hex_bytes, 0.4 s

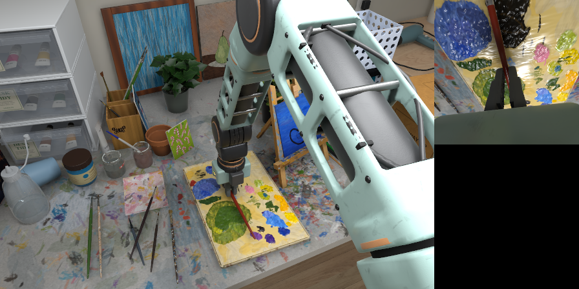R 22 682 588, 0 100 0, 94 0 34, 7. Camera 700, -1 65 76, 100 2 0

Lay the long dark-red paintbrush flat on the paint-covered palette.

8017F287081B7F8806FFF
